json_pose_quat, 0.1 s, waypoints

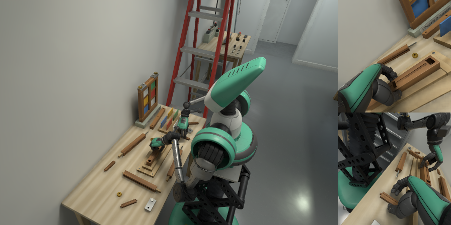R 295 -237 35, -17 -1 -99, -6 100 0, 30, tips 15 24 124, 23 69 126, 6 69 125, -10 41 65, -22 40 59. L 401 9 61, 3 -1 -100, -100 -3 -3, 25, tips 16 -26 124, 25 -66 125, 6 -67 125, -10 -43 56, -22 -42 51. Base. Camera -33 886 1158, 30 -72 -62, -90 -43 5
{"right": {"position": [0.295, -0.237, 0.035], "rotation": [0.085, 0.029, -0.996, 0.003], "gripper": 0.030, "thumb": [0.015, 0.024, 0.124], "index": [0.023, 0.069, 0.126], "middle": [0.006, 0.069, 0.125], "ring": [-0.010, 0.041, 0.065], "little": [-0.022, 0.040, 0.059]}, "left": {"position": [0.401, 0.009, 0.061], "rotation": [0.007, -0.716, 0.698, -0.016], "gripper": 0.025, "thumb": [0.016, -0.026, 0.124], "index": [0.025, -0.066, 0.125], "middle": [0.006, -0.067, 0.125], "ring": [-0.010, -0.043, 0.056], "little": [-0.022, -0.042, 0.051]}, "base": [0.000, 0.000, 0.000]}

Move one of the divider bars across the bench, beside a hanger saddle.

{"right": {"gripper": 0.029, "middle": [0.007, 0.069, 0.125]}, "left": {"position": [0.403, 0.008, 0.052], "rotation": [-0.001, -0.718, 0.696, -0.004], "gripper": 0.011, "thumb": [0.019, -0.045, 0.118], "index": [0.023, -0.054, 0.122], "middle": [0.006, -0.059, 0.122], "ring": [-0.010, -0.043, 0.055], "little": [-0.021, -0.041, 0.052]}}
